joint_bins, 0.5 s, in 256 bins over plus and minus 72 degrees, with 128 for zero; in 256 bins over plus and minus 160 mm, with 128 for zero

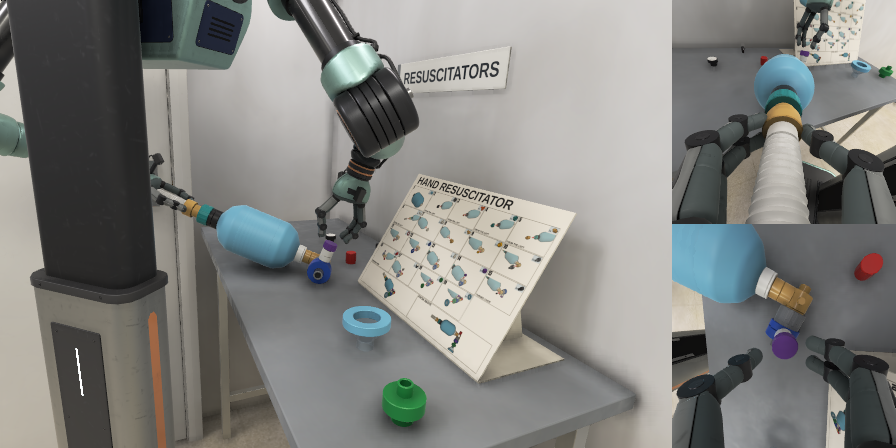R joints -28 38 118 52 -80 61, 281 -283 126, -1 33 -94, 68 -69 -24, 45, tips 0 -31 145, 12 31 147, -12 31 146. L joints -38 19 112 82 -65 1, 248 108 153, 19 -86 -46, -95 -27 11, 31, tips 0 25 144, 12 -25 146, -12 -24 145. Torso joints 937. Base. Camera -614 -578 396, 92 30 -25, 32 -95 4

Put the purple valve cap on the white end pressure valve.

128 129 129 128 128 129 92 128 128 128 128 128 128 128 128 128 128 128 128 128 128 128 34 128 128 128 128 128 128 128 128 128 128 128 128 128
